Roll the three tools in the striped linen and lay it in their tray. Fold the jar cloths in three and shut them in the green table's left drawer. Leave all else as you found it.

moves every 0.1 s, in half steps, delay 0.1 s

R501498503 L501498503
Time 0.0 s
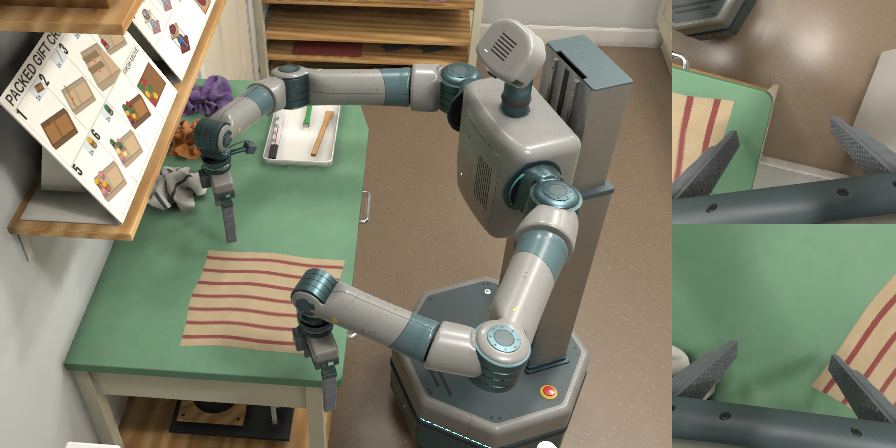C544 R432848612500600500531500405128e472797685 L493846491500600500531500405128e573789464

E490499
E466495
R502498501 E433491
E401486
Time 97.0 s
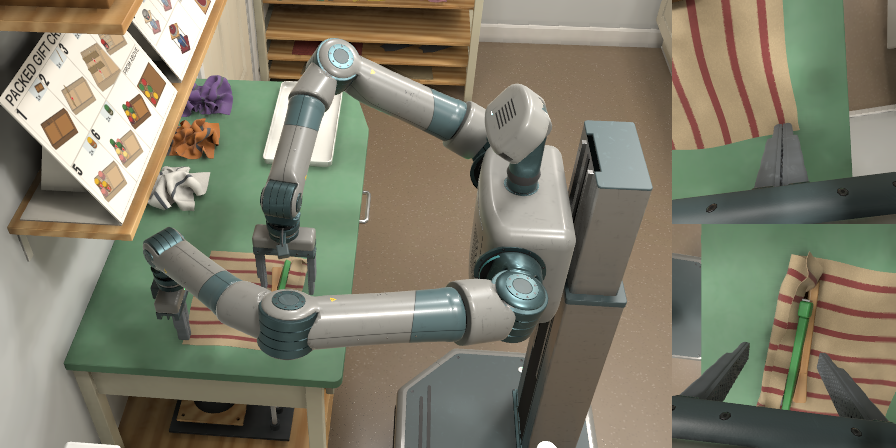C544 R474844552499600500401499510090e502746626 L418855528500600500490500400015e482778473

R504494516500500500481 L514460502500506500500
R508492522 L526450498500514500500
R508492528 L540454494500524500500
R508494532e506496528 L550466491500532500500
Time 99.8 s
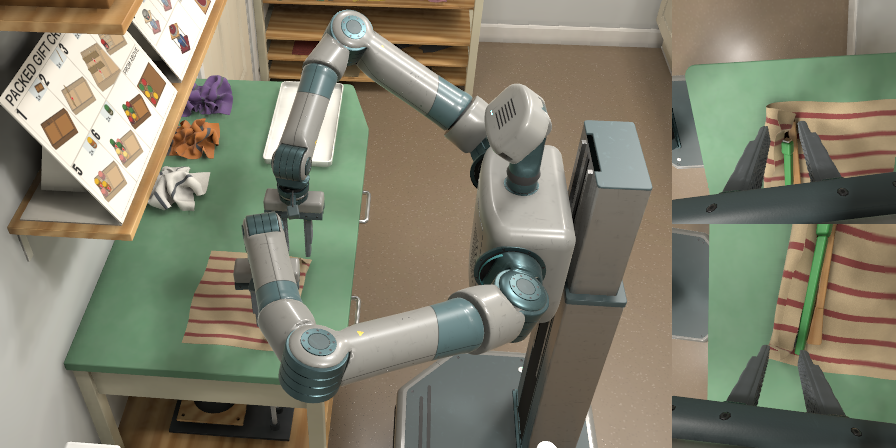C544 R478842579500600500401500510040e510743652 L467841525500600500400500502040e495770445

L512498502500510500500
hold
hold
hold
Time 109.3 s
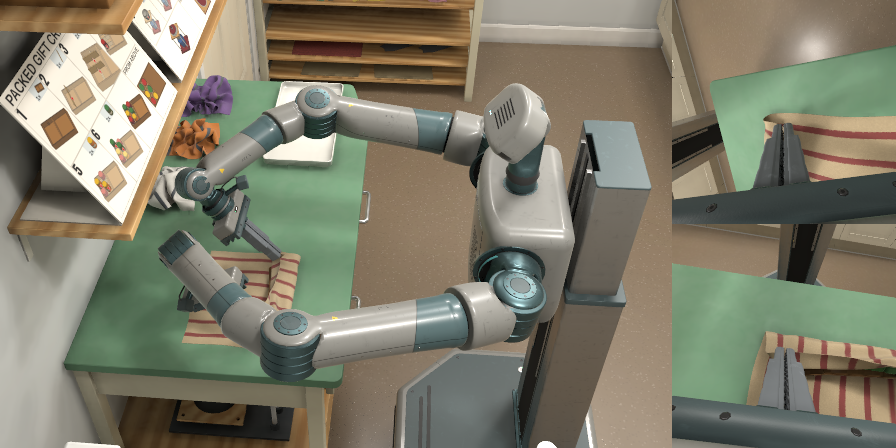C544 R466845579564577494490500400002e492782635 L458847523550587495414550508002e484782464

hold
hold
hold
L502496500
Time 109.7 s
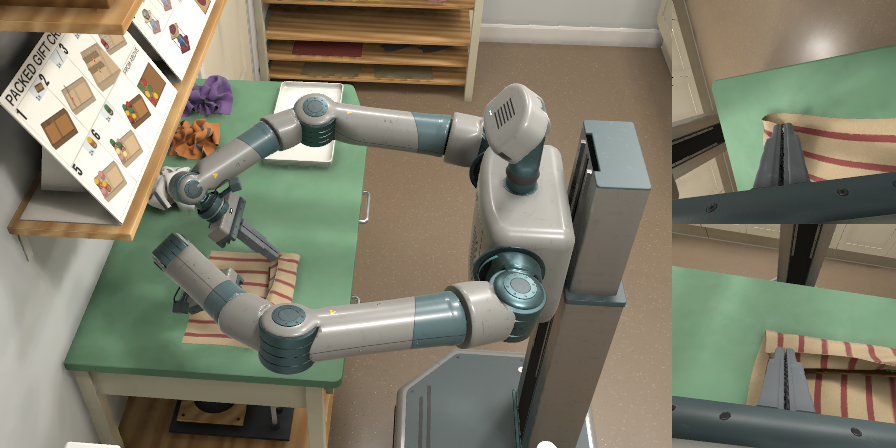C544 R465846580567574494490500400002e491785631 L457847523553585494416553508002e483781468

hold
hold
R500500502 L500502502500500496500
R496504502 L498506502500500492500
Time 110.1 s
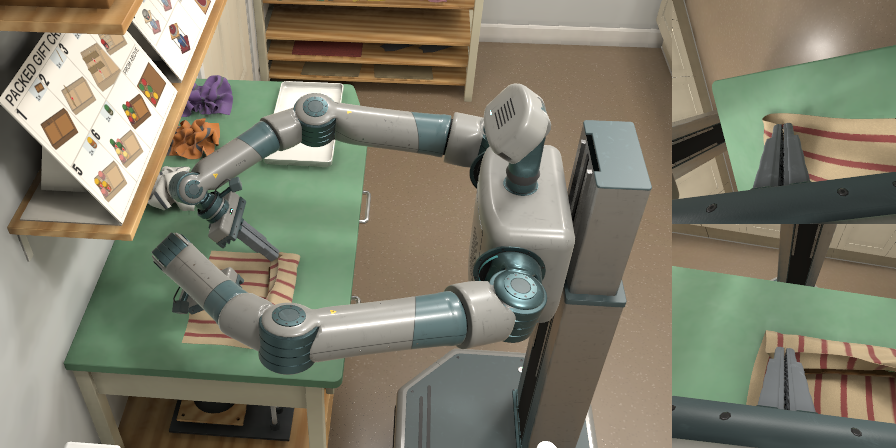C544 R465846580567574494490500400002e491785631 L457847523553585494416553508002e483781468

R492508502 L494510500500500488500
R488512504500500502500 L490512500498500486500e487516546
R488512504 L490514500498500484500e483516558
R488512506500500504500 L490512502498500482500e485522562
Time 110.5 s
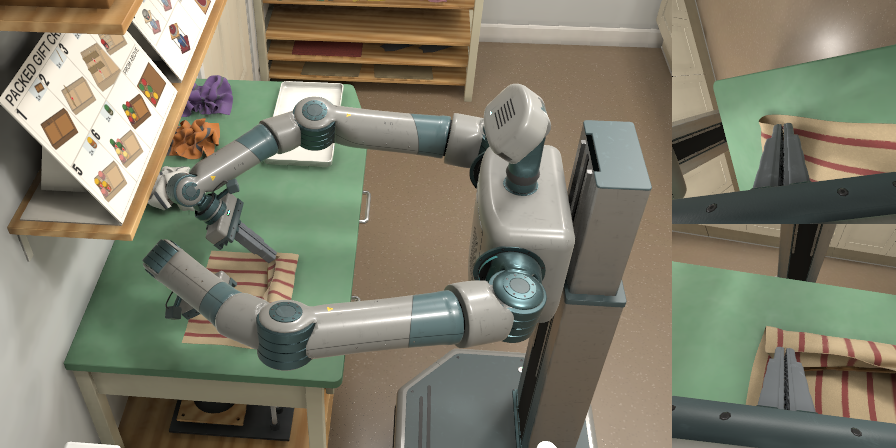C544 R463847580566575494491500400002e490786629 L456849523559580494420560508002e482784472

R490510504 L492510502498500486500e487524554
R494508502 L496508500498500490500
R498504502
hold
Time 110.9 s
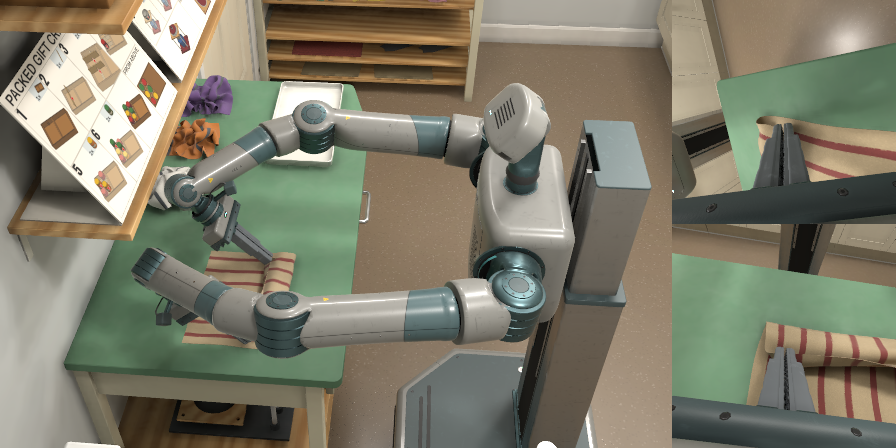C544 R461849580565575494490500400002e490787628 L454851523566575493426567507002e480786480

L502498500
hold
hold
R502498500500500500536
hold
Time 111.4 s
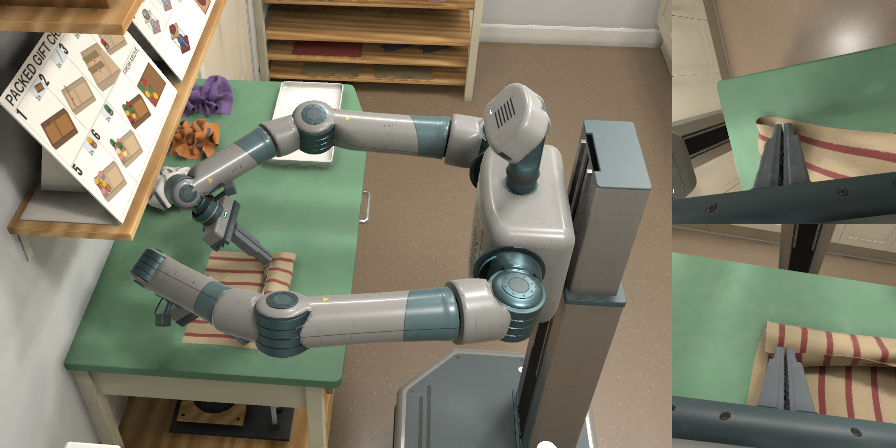C544 R461850581565575494490500400002e490787628 L454852523566574493426567507002e480787481

L502498502500500498500
hold
hold
hold
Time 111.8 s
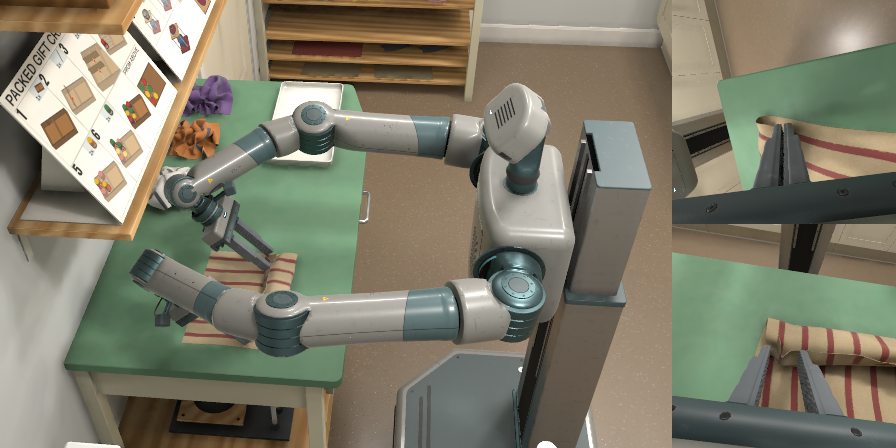C544 R461850580565575494491500400038e490787627 L454852523567574493427567507002e479788481

R502498502
R496498506500500504500
R486496512500500510500
R470492518502500522500
R458486518502500532500 L504498500
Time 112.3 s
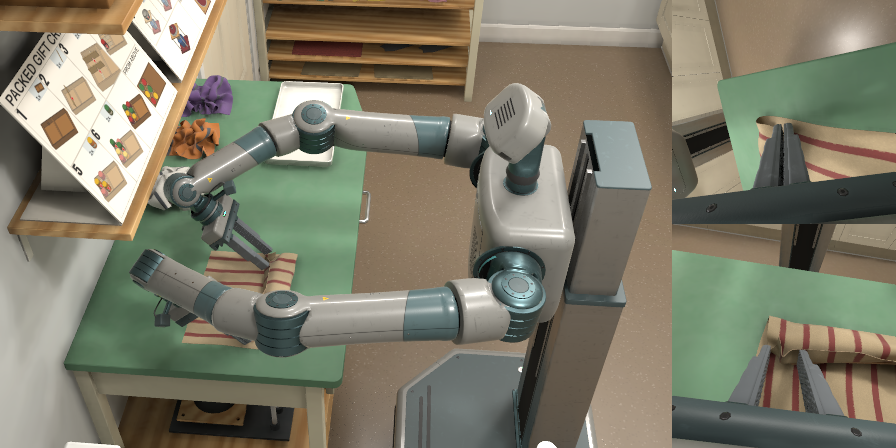C544 R459849581564577494491500400038e490787628 L454852523567574493427567507002e479788482

R454484515504502538500
R456484511504502542500
R460486508504500542500
R462486508503500544500e516448536
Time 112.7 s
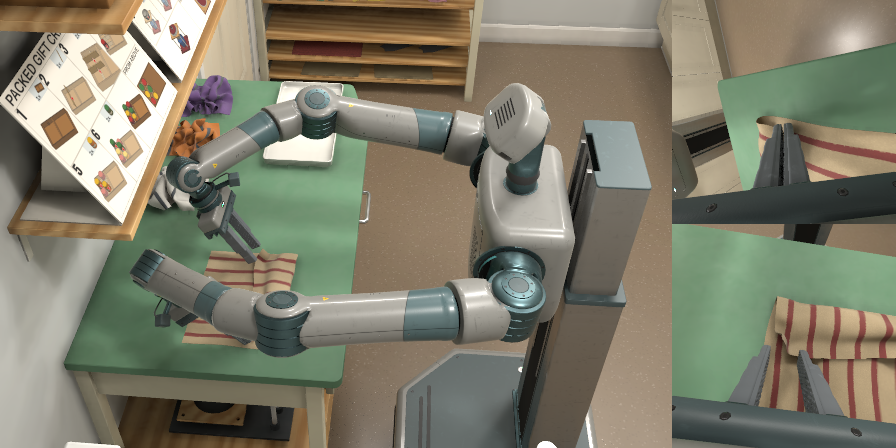C544 R451847584546589495490500401038e492779634 L454852523567574493427567507002e479788481

R464484506504500542500
R466484504504500542500
R472486502502500536500
R478490500502500528500
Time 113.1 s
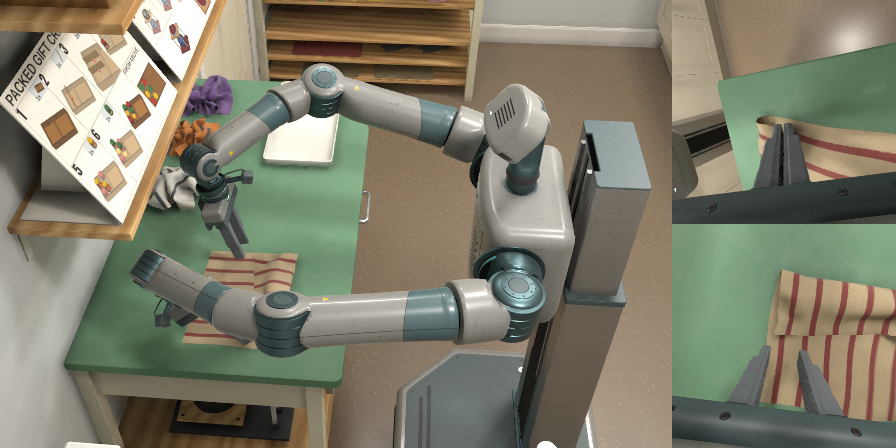C544 R444845585521598498490500400038e495770641 L454852523567574493427567507002e479788481

hold
R496496500 L502498500
hold
hold
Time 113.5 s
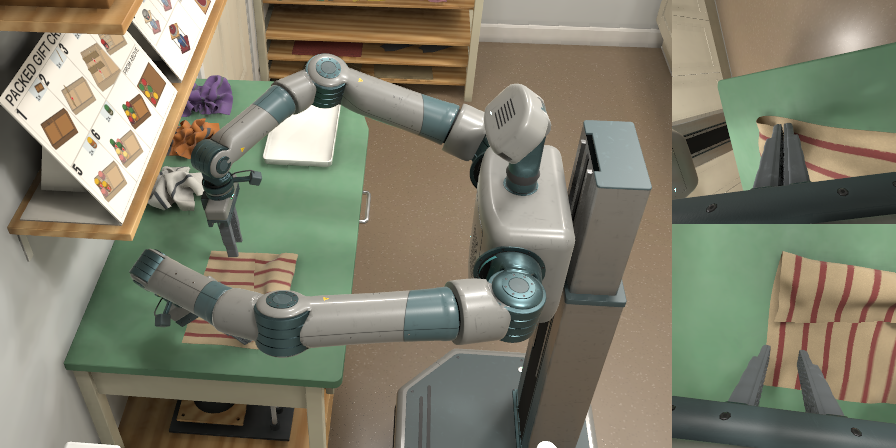C544 R441844585509600499490500400038e497766644 L454852523567574493426567507002e479788481

hold
hold
hold
L502494500500500502512
